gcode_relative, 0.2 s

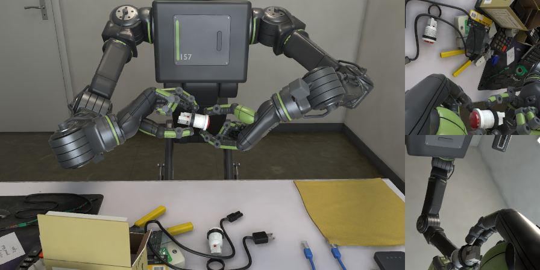R 499 -36 237, 0 97 -23, -70 16 69, 33, tips 15 22 125, 23 71 125, 6 70 126, -10 41 59, -22 41 54. L 501 2 229, -43 -90 4, -34 21 92, 14, tips 15 -27 124, 15 -68 125, 7 -45 63, -10 -43 56, -22 -42 51. Camera 1144 -31 499, -91 3 -42, 3 100 1

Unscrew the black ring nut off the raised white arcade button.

T1 G91 G1 X-0.2 Y0.4 Z0.2 A-0.8 B20.7 C-4.7 S42.1
T1 M100 (thumb) -0.1 -1.9 -0.1
T1 M100 (index) 0.0 1.6 -0.1
T1 M100 (middle) 0.0 3.8 -0.1
T1 M100 (ring) 0.1 -2.2 3.1
T2 G91 G1 X-0.2 Y-0.6 Z-0.1 A-1.0 B-20.7 C4.9 S0.3
